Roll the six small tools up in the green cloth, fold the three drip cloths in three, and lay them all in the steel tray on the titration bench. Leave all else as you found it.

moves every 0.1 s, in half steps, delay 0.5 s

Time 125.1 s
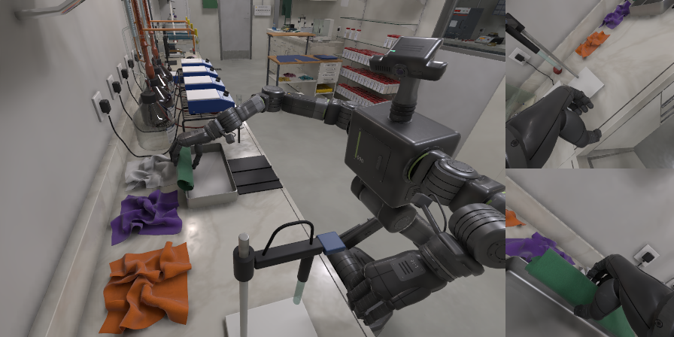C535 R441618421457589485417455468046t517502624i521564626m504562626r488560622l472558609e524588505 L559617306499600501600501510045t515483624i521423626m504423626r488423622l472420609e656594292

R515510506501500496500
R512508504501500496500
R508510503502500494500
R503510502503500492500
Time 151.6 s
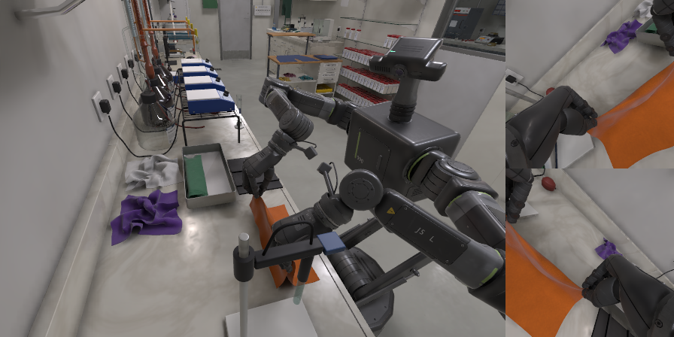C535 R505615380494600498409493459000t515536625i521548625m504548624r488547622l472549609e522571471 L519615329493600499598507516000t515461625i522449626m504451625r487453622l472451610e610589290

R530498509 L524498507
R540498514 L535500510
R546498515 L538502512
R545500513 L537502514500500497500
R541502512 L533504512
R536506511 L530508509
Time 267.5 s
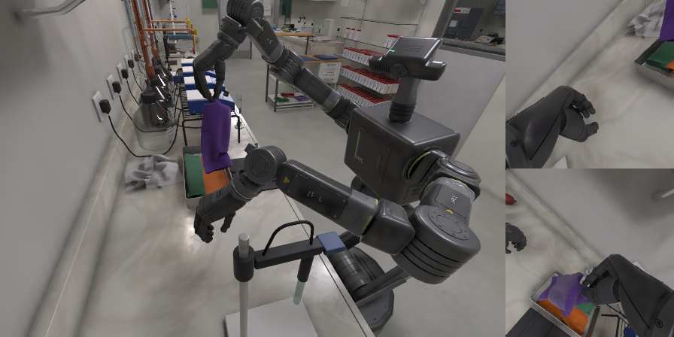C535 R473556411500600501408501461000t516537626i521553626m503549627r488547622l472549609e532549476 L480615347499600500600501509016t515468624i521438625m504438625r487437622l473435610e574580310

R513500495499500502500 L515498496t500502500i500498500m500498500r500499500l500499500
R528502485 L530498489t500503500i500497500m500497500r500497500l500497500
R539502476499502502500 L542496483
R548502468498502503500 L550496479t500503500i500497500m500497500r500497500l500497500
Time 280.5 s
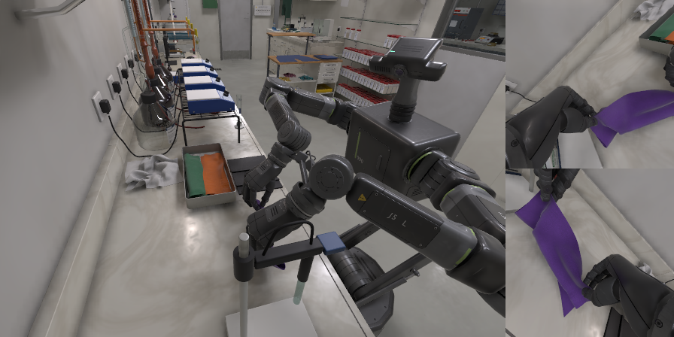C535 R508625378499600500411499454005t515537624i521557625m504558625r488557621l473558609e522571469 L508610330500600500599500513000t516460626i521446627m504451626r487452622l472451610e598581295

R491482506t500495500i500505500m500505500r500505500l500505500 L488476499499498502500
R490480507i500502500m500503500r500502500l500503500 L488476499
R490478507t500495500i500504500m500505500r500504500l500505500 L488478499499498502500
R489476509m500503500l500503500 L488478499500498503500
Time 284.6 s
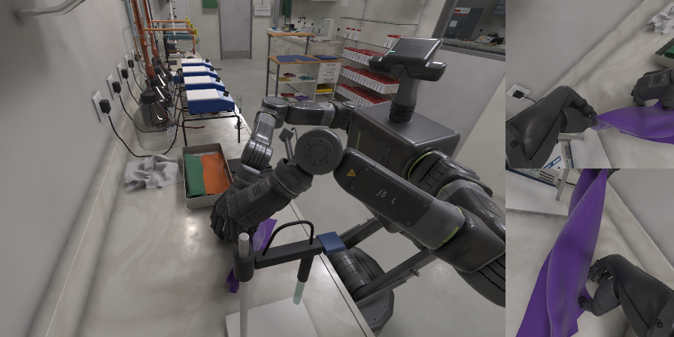C535 R490634361500600500436500424039t515520624i521574625m504574625r488575622l472577609e521585458 L498596327497600500598503517000t516460626i521446627m504451626r487452622l472451610e591575299

R504498505t499504500r500495500
R505500506t500505500i500496500m500496500r500495500l500496500
R505498506t500504500i500496500m500496500r500495500l500495500
R505498506t500504500i500496500m500496500r500495500l500495500
R507498507t500504500i500496500m500496500r500495500l500495500
R507498507t500504500i500496500m500496500r500495500l500495500
R504498508t500503500i500496500m500496500r500495500l500494500
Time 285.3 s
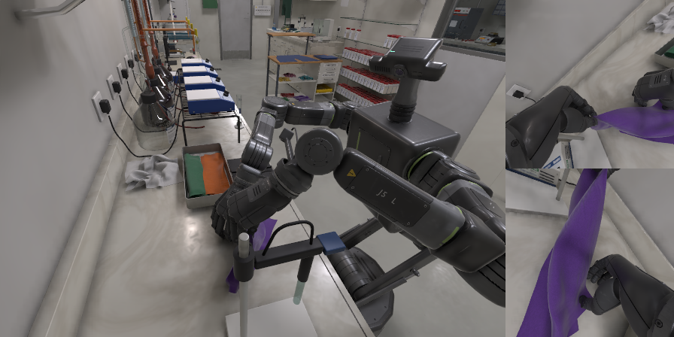C535 R491634361500600500435500424033t515522624i521570625m504570625r488571622l472574609e521584458 L498596327497600500598503518000t516460626i521446627m504451626r487452622l472451610e591575299

R504498508t500503500i500495500m500496500r500495500l501494500
R505498506t500503500i500495500m500496500r500495500l501494500
R505498506t500503500i500495500m500496500r500495500l500494500
R505498506t500503500i500495500m500496500r500495500l500494500
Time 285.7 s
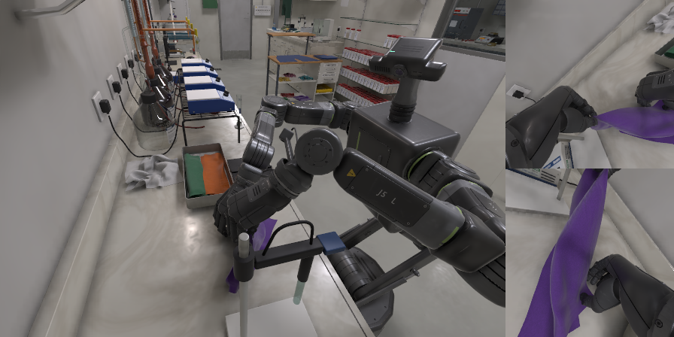C535 R491634362500600500436500424023t515528624i521566625m504566625r488565622l472568609e521584459 L498596327497600500598503517000t516460626i521446627m504451626r487452622l472451610e591575299

R506498509t500503500i500495500m500495500r500495500l500494500
R506498509t500504500i500494500m500495500r500495500l500494500
R505498506t500504500i500494499m500495500r500495500l500494500
Rt500504500i500493499m500495500r500495500l500495500
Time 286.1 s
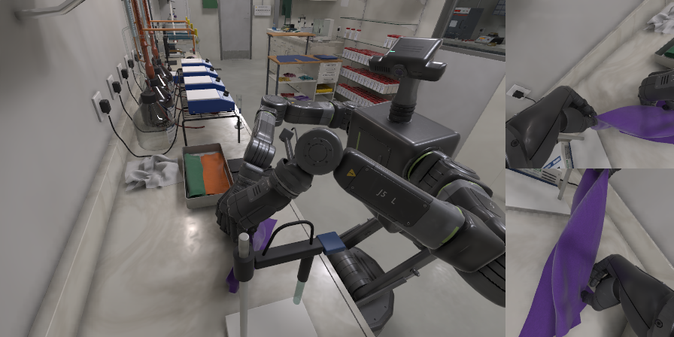C535 R492634363500600500435500424014t515532624i521560625m504561625r488559622l473560609e521584461 L498596327497600500598503517000t516460626i521446627m504451626r487452622l472451610e591575299

Rt500504500i500494499m500495500r500495500
Rt500505500i499494499m500495500
R500496503t500506500m500495500
R501490506500502500500t500507500i499497499
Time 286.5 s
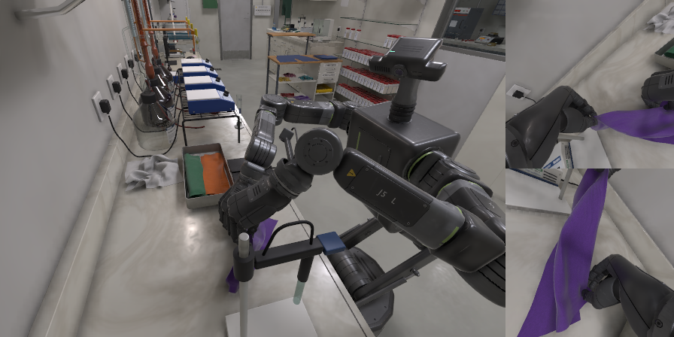C535 R493634365500600500436500424005t515535624i521555626m504555625r487553622l472553610e521584462 L498596327497600500598503517000t516460626i521446627m504451626r487452622l472451610e591575299

R500484507500506500500t501507498i499494498m500498499
R496480509500508500500t501512496i499491497m500496498
R496476509500510500500t502516494i499489496m501495497
R497474510500510500500
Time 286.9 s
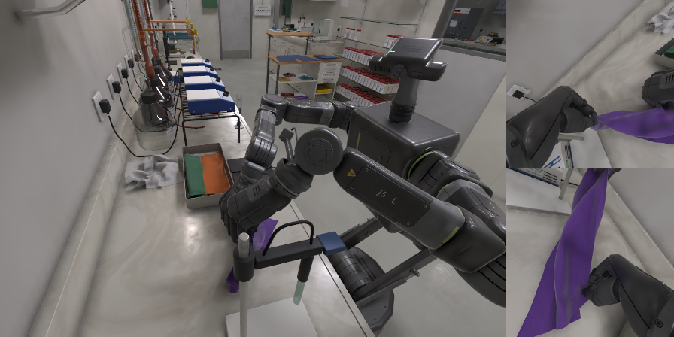C535 R493634365500600500435500424000t515537625i522552626m504550625r487548622l472549610e521584462 L498596327497600500598503517000t516460626i521446627m504451626r487452622l472451610e591575299

R499476509500510500500
R497482508500508500500
R498486506500504500500
hold
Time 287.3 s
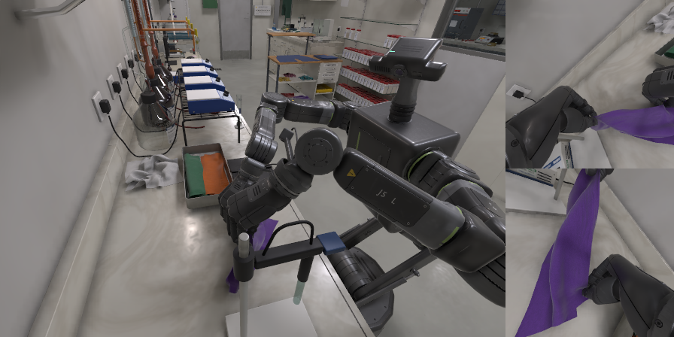C535 R492631366500600500432500427000t514537626i521551626m503548626r487547622l472549610e521582462 L498596327497600500598503518000t516460626i521446627m504451626r487452622l472451610e591575299

hold
hold
R501486506500504500500 L503492502
R500474510500506500500 L505488503
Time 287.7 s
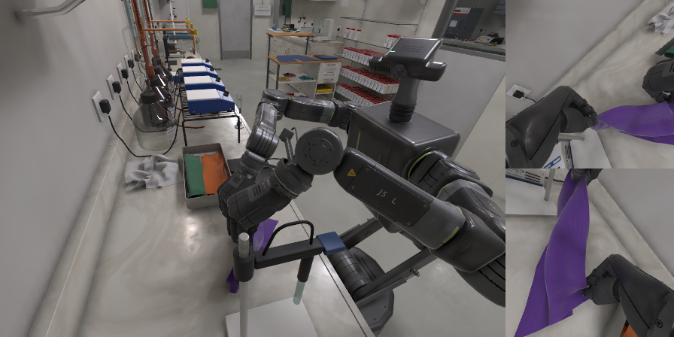C535 R491626367500600501427501431000t514537625i521551626m504548626r487547622l472549610e521579463 L498596327497600500598503518000t516460626i521446627m504451626r487452622l472451610e591575299

R501466513499508502500 L507484505500502500500
R500460514500510500500 L507484505
R498452516500510500500 L508480503500502500500
R498450516500510500500 L508478503501502498500
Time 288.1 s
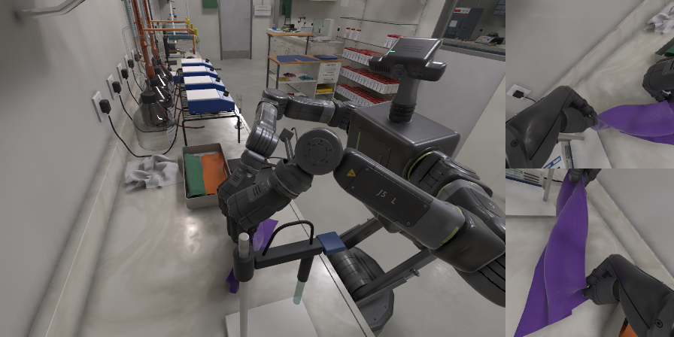C535 R491626367501600501427501432000t514537625i521551626m504548626r487547622l472549610e521579463 L498596327497600500598503518000t516460626i521446627m504451626r487452622l472451610e591575299

R500448517500512500500 L508476503501502498500
R500444517500512500500 L508474506498504499500
R499442519500512500500 L508474506e502486504
R499444519500512500500 L508474506500502500500e502484504
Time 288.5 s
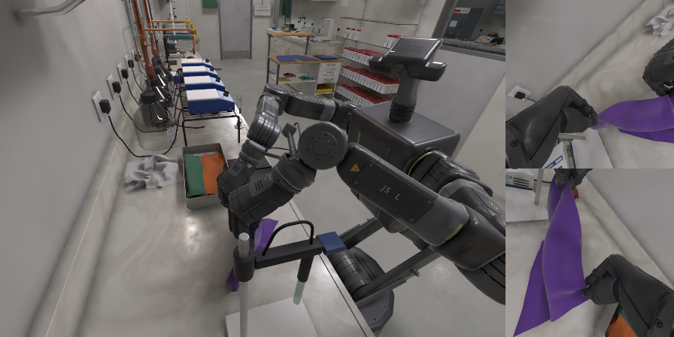C535 R491618370500600500422501437000t514537625i521551626m504548626r487547622l472549610e522575464 L499593328497600500599503516000t516460626i521446627m504451626r487452622l472451610e591574300

R498446516500510500500 L508474503500502500500
R500446514500508500500 L506474502500502500500
R501450516500506500500 L505476503500502500500
R500448514500506500500 L505472506500502500500
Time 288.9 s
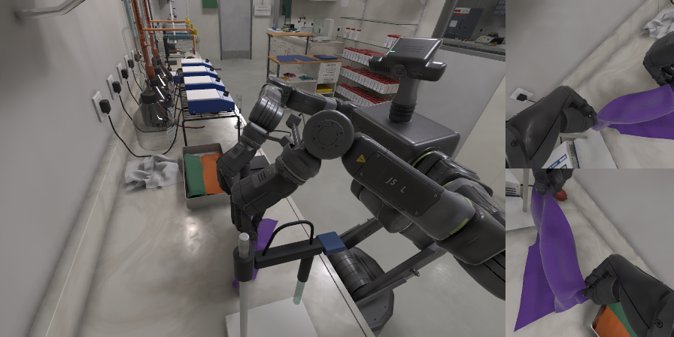C535 R490607373500600500417501444000t514537625i521551626m504548626r487547622l472549610e524569465 L501588328498600500599502514000t516460626i521446627m504451626r487452622l472451610e591572300

R500446514500508500500 L506466509500502500500
R502442514500506503500 L506464509500502500500
R502440514500506503500 L506464509
R503442512499506502500 L505464511
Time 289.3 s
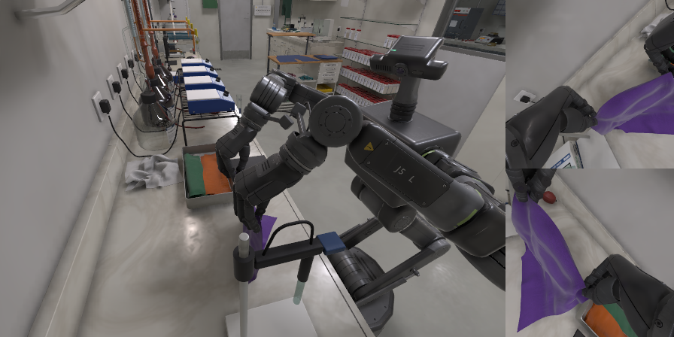C535 R490595376501600500413501450000t514537625i521551626m504548626r487547622l472549610e526563465 L502583328498600500599502513000t516460626i521446627m504451626r487452622l472451610e591570301

R503444512499506502500 L503464512500502500500
R502448514500506500500 L503466512
R501452516500504500500 L502470514
R501460516499504502500 L501474513498502499500
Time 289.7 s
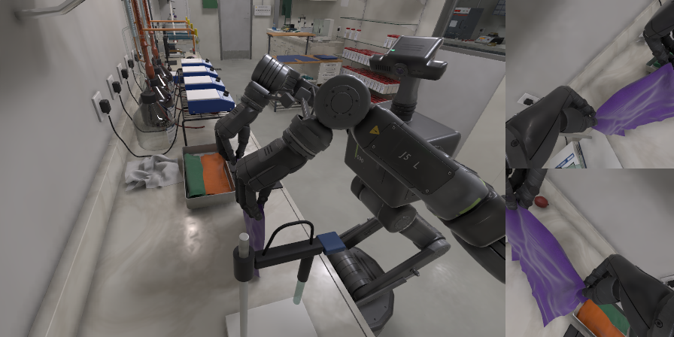C535 R490583379500600500411500454000t514537625i521551626m504548626r487547622l472549610e529557465 L503577329499600500599501511000t516460626i521446627m504451626r487452622l472451610e590567303

R500470517499504502500 L501480513
R498478516500504500500 L500484514499502502500
R497486518500504500500 L498490516
R498492520 L498492520
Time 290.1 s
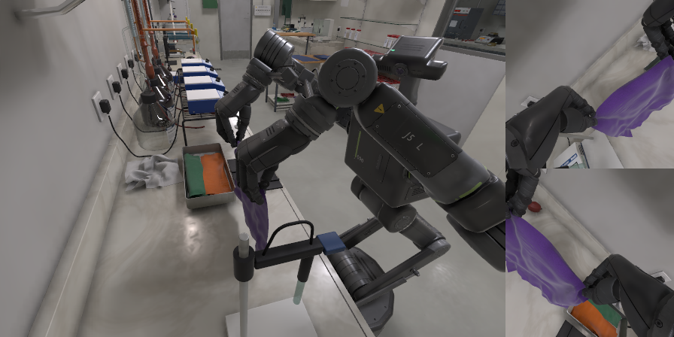C535 R490572381499600500409499458000t514537625i521551626m504548626r487547622l472549610e532552464 L503569331499600501599501510000t516460626i521446627m504451626r487452622l472451610e589563305

R495494528500502500500 L496494526500502500500e495490511
R493494534500504500500 L493494534
R494494540 L492494539
R491494543500502500500 L491494543500502500500
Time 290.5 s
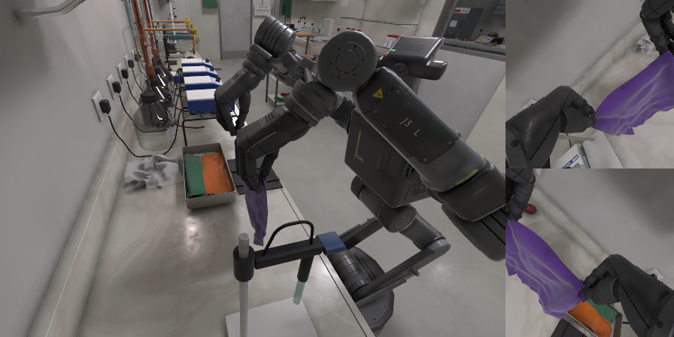C535 R489566384499600500408499461000t514537625i521551626m504548626r487547622l472549610e534549464 L503566334498600500600502509000t516460626i521446627m504451626r487452622l472451610e587561307

R491496547500502500500 L491494547
R490496552500504500500 L490496552
R488494555 L488496555500502503500
R485494558500502500500 L488496558
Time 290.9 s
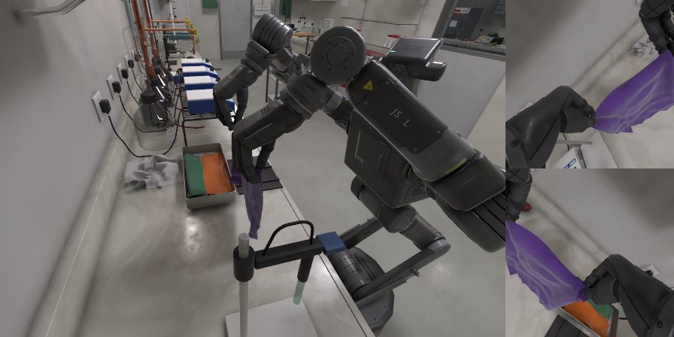C535 R488565389499600500407499463000t514537625i521551626m504548626r487547622l472549610e533549468 L501565339499600500600501508000t516460626i521446627m504451626r487452622l472451610e585559310

R486496561500502500500 L487496560
R487496562500502500500 L486496561500502500500e477484535
R486496564500502500500 L486496564
R486496564500502500500 L486494564499502502500
